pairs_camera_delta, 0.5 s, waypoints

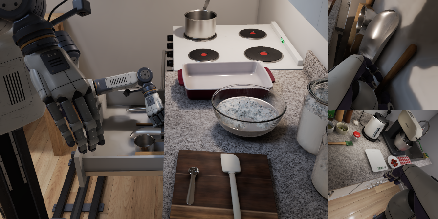R -149 27 624, 2 84 54, 66 40 -64, 96, tips 15 -12 123, 21 106 124, 4 106 125, -13 107 122, -28 104 102. L -15 68 1568, 46 77 45, 3 -52 85, 12, tips 18 -28 106, 17 -66 108, 6 -43 74, -10 -40 66, -21 -39 59. Base. Camera 908, -2 -84 -54

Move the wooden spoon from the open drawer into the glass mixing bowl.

L: position x=+0 y=+2 z=+1 grip=-7 thumb thumb_x=+0 thumb_y=-5 thumb_z=+0 index index_x=+0 index_y=+6 index_z=+0 middle middle_x=+0 middle_y=+0 middle_z=+0 ring ring_x=+0 ring_y=+0 ring_z=+0 little little_x=+0 little_y=+0 little_z=+0 | base forward=+0 left=+0 turn_left=+0.0
